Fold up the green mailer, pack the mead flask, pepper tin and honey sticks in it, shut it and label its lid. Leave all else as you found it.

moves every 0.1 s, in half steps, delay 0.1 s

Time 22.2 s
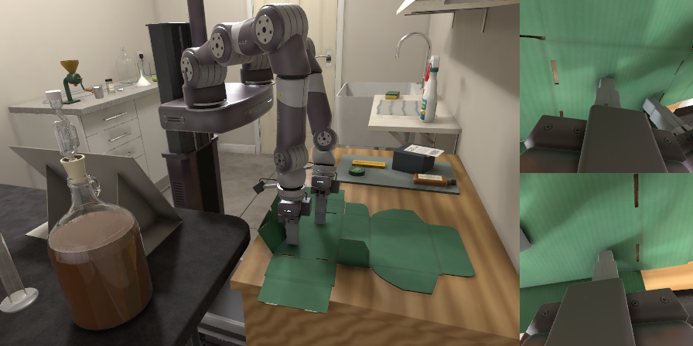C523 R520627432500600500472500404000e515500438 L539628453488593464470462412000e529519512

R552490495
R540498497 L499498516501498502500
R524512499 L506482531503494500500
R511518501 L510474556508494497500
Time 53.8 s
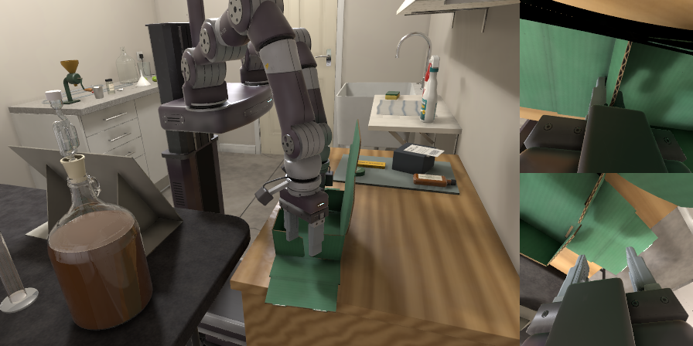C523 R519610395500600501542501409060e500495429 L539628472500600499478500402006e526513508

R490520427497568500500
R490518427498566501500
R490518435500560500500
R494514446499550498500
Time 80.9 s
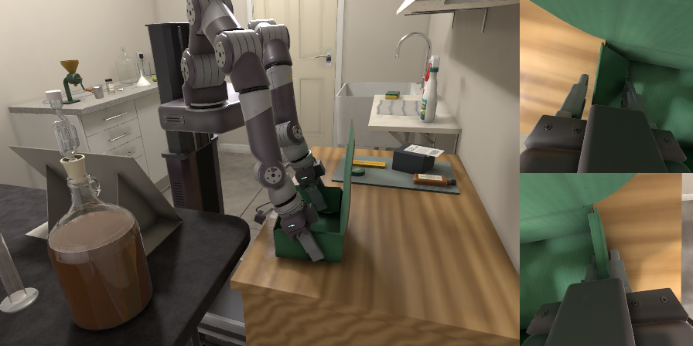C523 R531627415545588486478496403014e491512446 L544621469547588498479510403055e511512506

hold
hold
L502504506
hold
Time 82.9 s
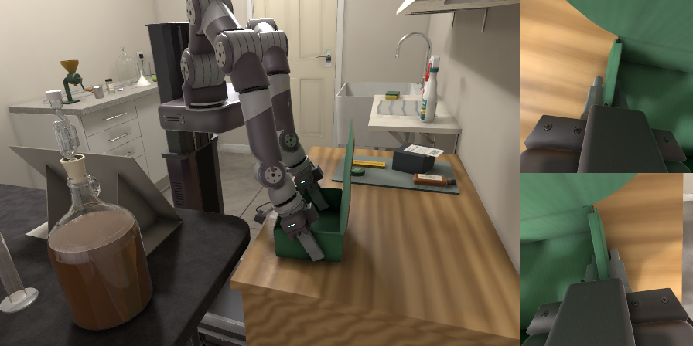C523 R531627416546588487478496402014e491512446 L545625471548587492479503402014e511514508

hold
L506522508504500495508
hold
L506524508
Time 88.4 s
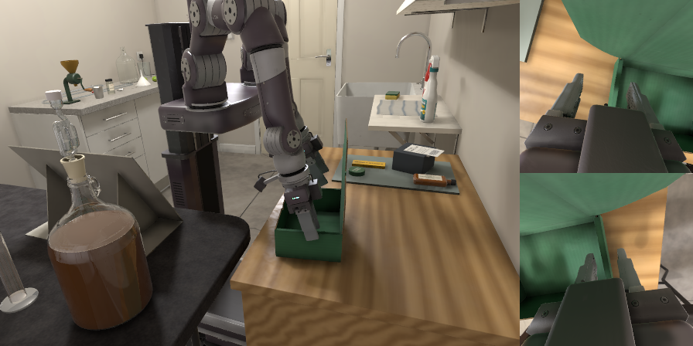C523 R527608416522597495479499402034e501486439 L546603481549587493477505403069e511492516

R485464474504500515500 L517498565500502500500
R481466462505500514500 L521498567501502502500
R479460446504500515500 L536498563501504502500
R476454430502500516500 L562500561498504501500
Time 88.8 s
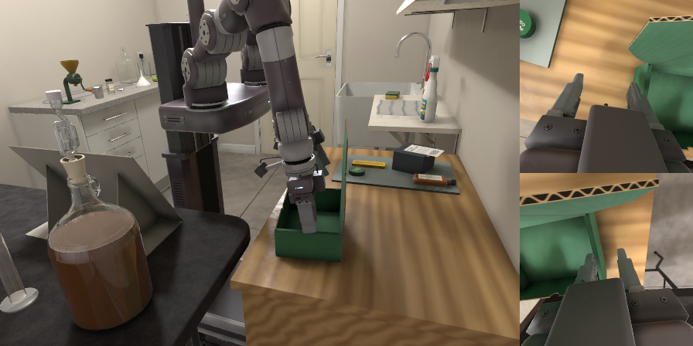C523 R524601409513599498479501402034e500481436 L550603493548587492475504403069e516488524

R477456427501502514500 L583502550500504503500
R480460435501500514500 L594500531500504503500
R484466447501500512500 L599500517501504502500
R487474460500500507500 L601500511500504500500
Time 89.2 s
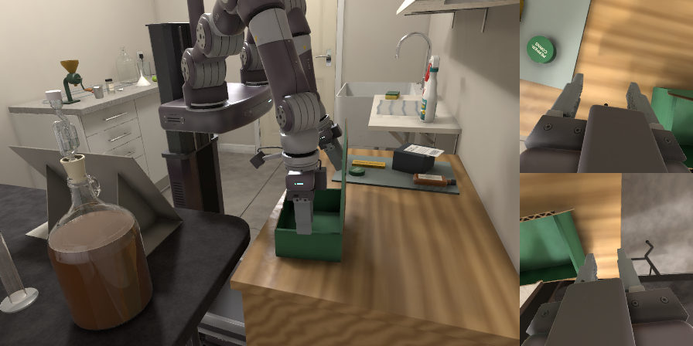C523 R520593394502600500479500402034e496482433 L569603501546588490472503404069e530489531

R492482476 L602498508498506501500
R497492492500500503500 L602498508498506501500
L603498507498504501500
L602500505498504501500
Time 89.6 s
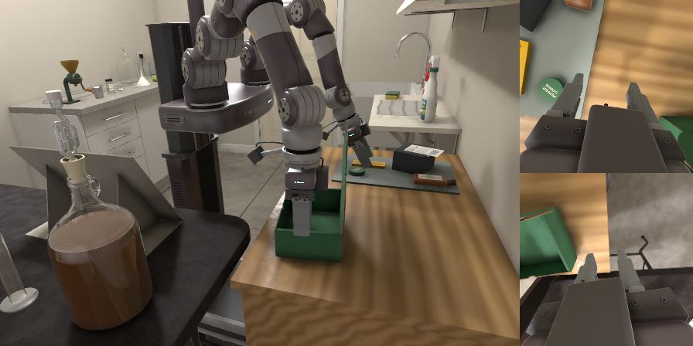C523 R518590389499600500479500402034e496483433 L591604503544589488468502405069e545492535

L599500505498504501500
L598498506500504503500
L592498505500504500500
L585500506500504500500
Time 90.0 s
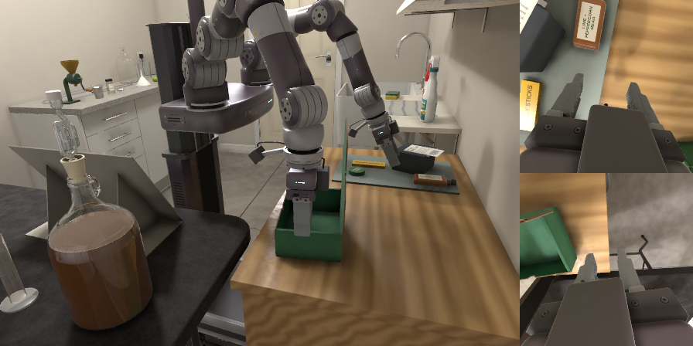C523 R519590389499600500479500402034e496483433 L613604504541590486465502406069e559495537

L579498505498504501500
L578498503498504501500
L581498501498506501500
L571498501
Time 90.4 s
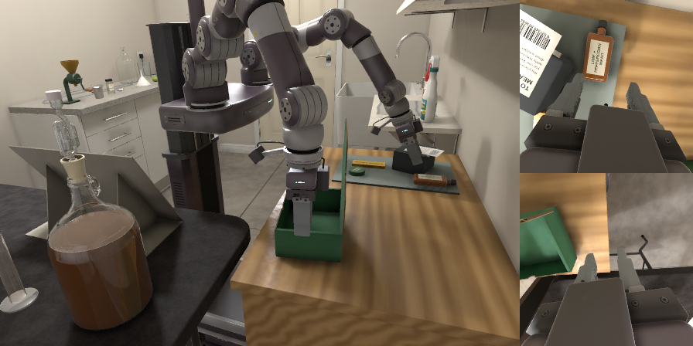C523 R519590389499600500479500402034e496483433 L631604506540591485462501407069e566505541

L557498502497504500500
L534498502497502500500
hold
hold
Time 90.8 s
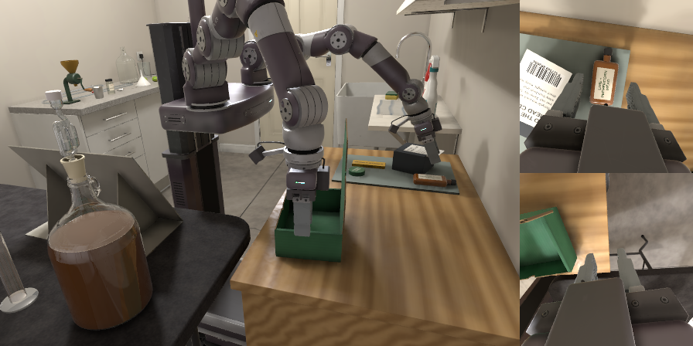C523 R519590389499600500479500402034e496483433 L642604506539591483460500408069e569513543

hold
L498500501
L498508501
L500524500500496500500
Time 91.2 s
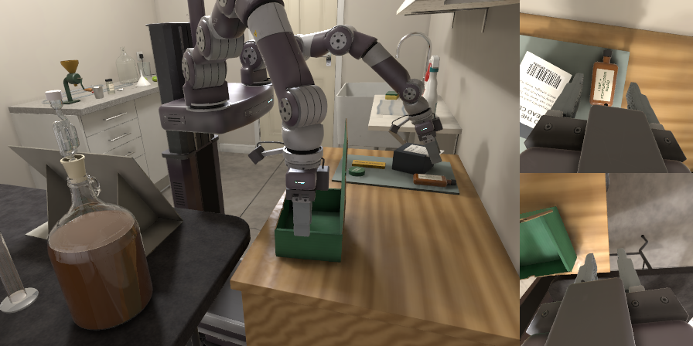C523 R519590389499600500479500402034e496483433 L641604506539591483460500408069e569513543

L502542499500492500500
L500560500
L498566501
L500558503
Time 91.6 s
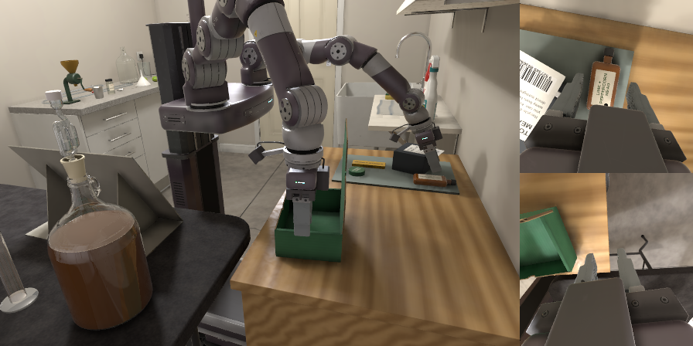C523 R519590389499600500479500402034e496483433 L642615505539591485464500407069e569526542

L498546504
L498532504
L498522504
hold
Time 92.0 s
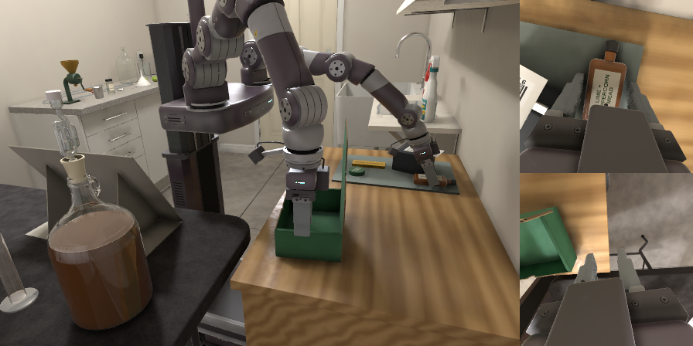C523 R519590389499600500479500402034e496483433 L642625505539591485464500407069e568535543

hold
L498500504500500500493
hold
hold
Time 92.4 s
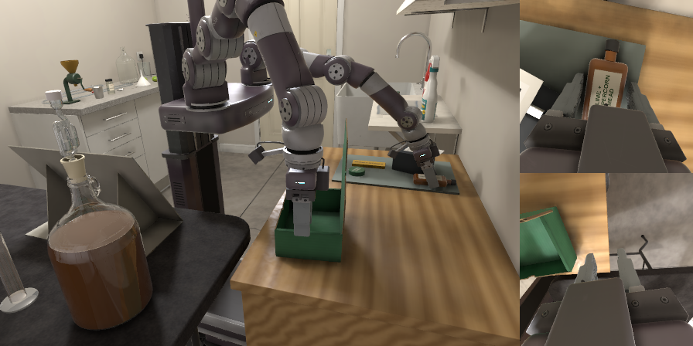C523 R519590389499600500479500402034e496483433 L642625505539591485464500407062e568536543

L497500502500500500493
hold
L497500502500500500493
hold
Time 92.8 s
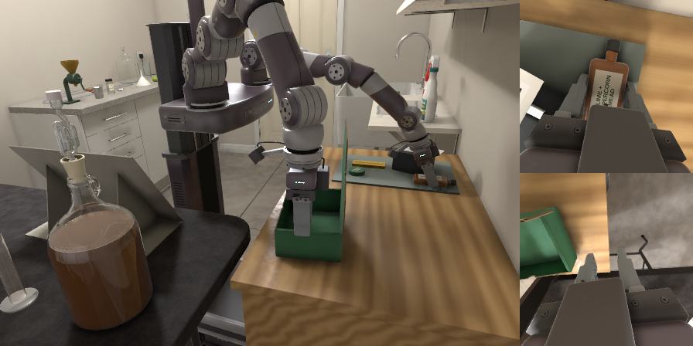C523 R519590389499600500479500402034e496483433 L642625505539591485464500407056e568536543

hold
L497498502
L498480504
L498456504
L498422501
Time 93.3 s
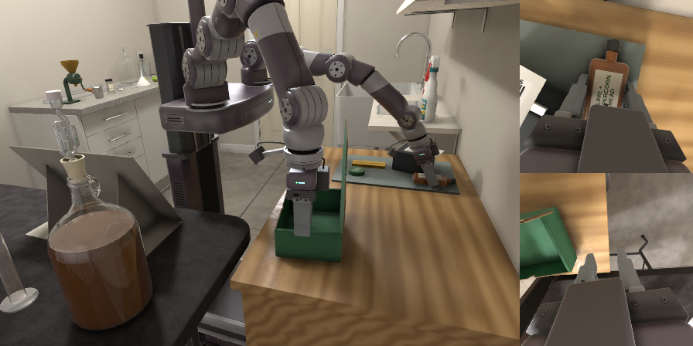C523 R519590389499600500479500402034e496483433 L642621505539591485464500407055e569530543

L491404502
L465412504
L432438507500498500500
L409464507500496500500
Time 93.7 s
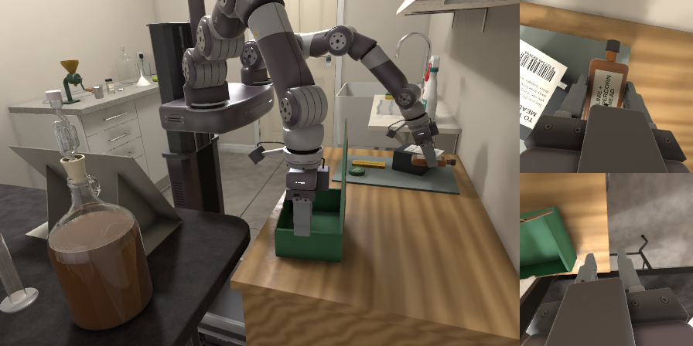C523 R519590389499600500479500402034e496483433 L634605506540590485464500407055e566507541

L399482507
L402492507501498502500
L408494505501496502500
L406494506
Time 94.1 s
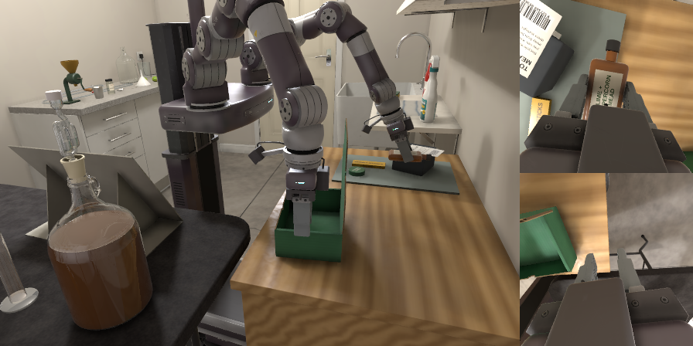C523 R519590389499600500479500402034e496483433 L612602506540591486467501406055e558494538

Re503502500 L398494508498498501500e442474497
Re503502500 L390494508498496501500e434480500
Re503502500 L390494508e430484504
Re503502500 L393494509500498500500e430486504
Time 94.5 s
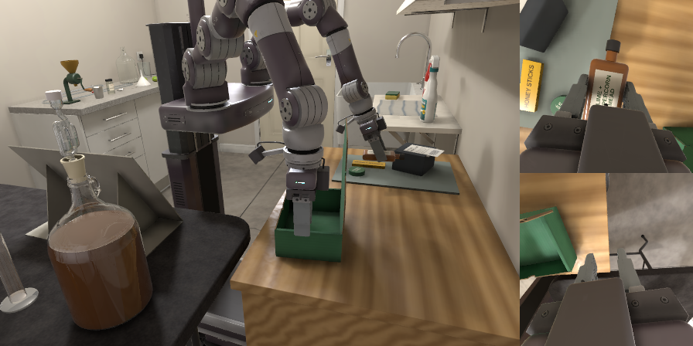C523 R519590389499600500479500402034e496483433 L592601507540590486468500405055e544489539

L395494508500496500500
L395494508
L395494508501498502500
L394494506501496502500
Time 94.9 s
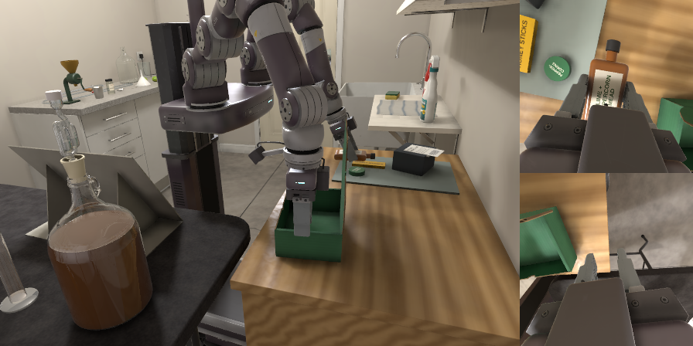C523 R519590389499600500479500402034e496483433 L569600508541590487470500405055e528485540

L396494502
L398494492500498500500
L402494474500496500500
L414496453498496501500
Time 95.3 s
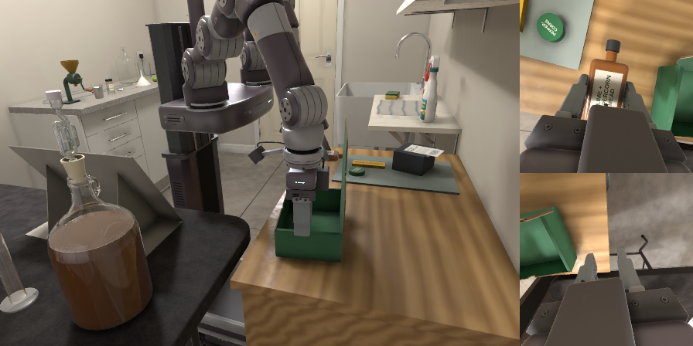C523 R519590389499600500479500402034e496483433 L547599506541590489473501404055e514483537

Re502502499 L434496430498498501500e462502441
L451496414498498501500
L467498404498498501500
L478498399500498500500
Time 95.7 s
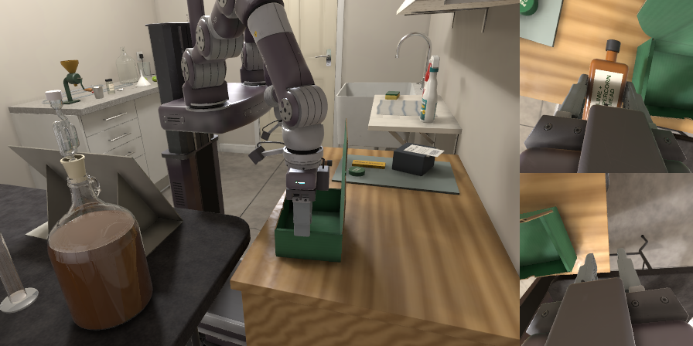C523 R519590389499600500479500402034e496483433 L536599488541591490475500403055e507485524

L481498396
L484498397497498500500
L484496397
L483496399498498501500
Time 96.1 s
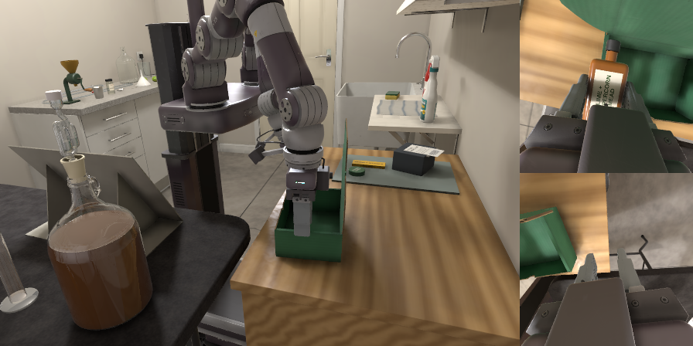C523 R519590389499600500479500402034e496483433 L533599463541591491477501403055e505492513

L485496405
L487496417497500500500
L489496433
L492496453497500500500
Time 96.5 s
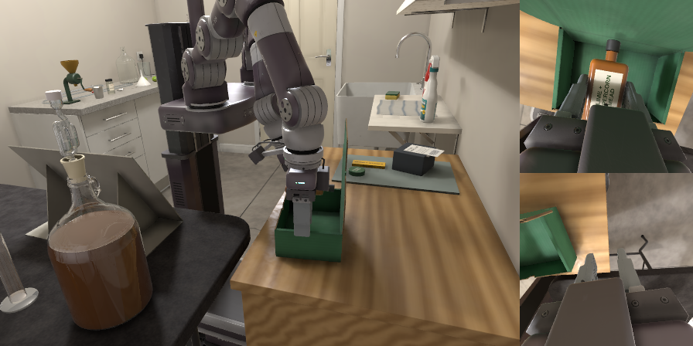C523 R519590389499600500479500402034e496483433 L530599447541591491478501402055e503504507

L496496478
L498496494
hold
hold
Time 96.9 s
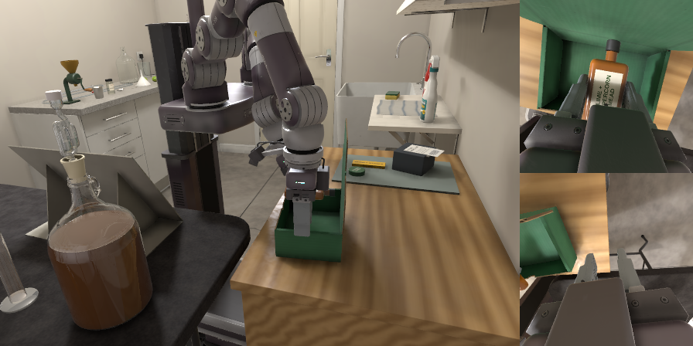C523 R519590389499600500479500402034e496483433 L530599444541591491478500402055e503506506

hold
L502524499500498500500
L505554496
L505578496
L503586498
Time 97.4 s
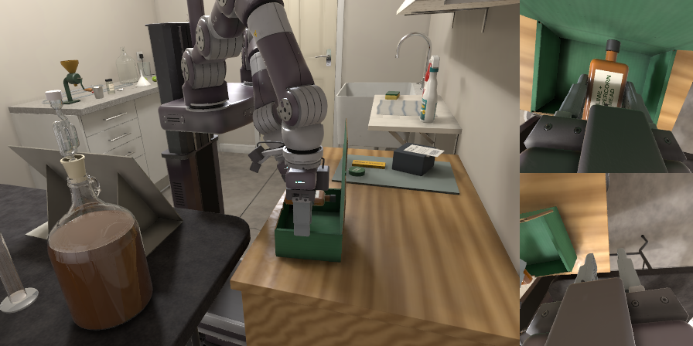C523 R519590389499600500479500402034e496483433 L531607443541591492479500402055e503517504

L501582502
L500566503497498500500
L497546502
L497528502
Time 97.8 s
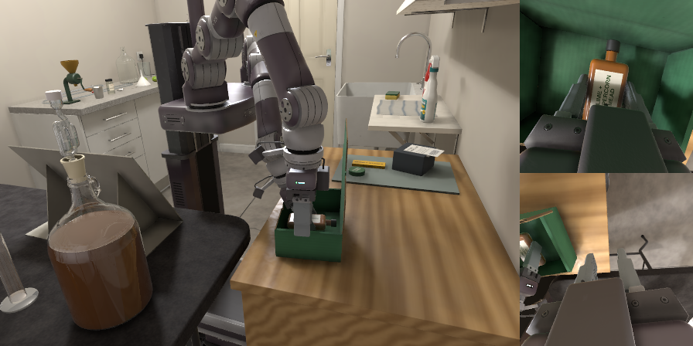C523 R519590389499600500479500402034e496483433 L531624443541591492480500402055e503532503

L498512501500502500500
L500502503
hold
hold
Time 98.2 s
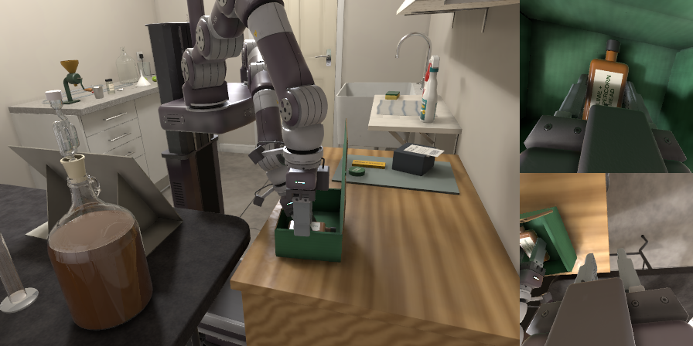C523 R519590389499600500479500402034e496483433 L531626442541591491480500402055e503534504

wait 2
L498498504500500500510
L498498504500500500509
hold
L500498503
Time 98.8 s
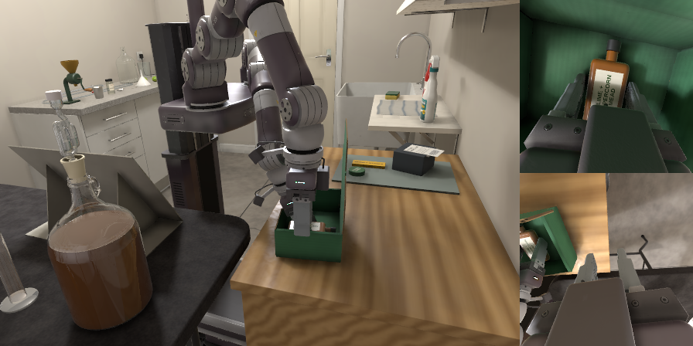C523 R519590389499600500479500402034e496483433 L531626442541591491480500402064e503534504

L500486503
L500464503
L500436503
L500412503
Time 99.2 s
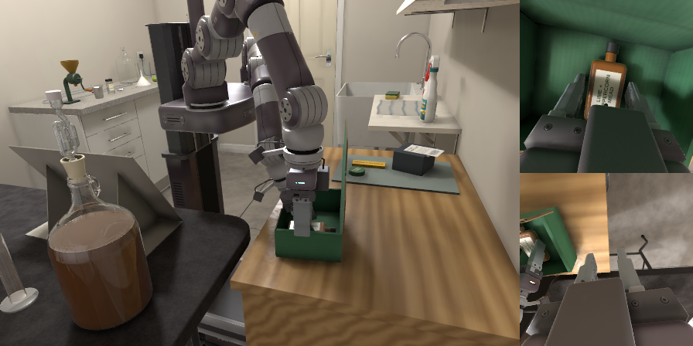C523 R519590389499600500479500402034e496483433 L531619442541591491480500402064e503526503

L502408516
L510424540
L520450565
Re500504497 L527478588e518422524
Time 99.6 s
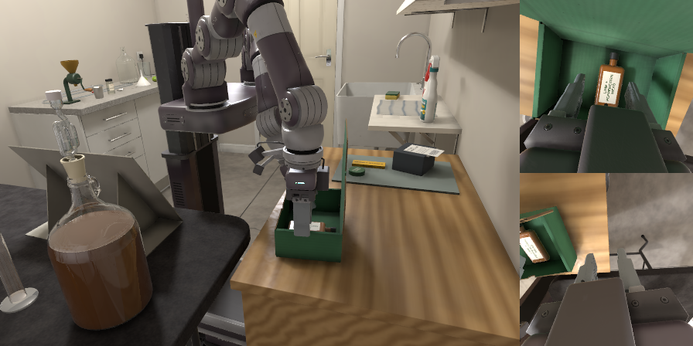C523 R519590389499600500479500402034e496483433 L533604450541591491479499402064e505506507

L531494600501498502500
L529498601
L529498601
L529498604504500502500
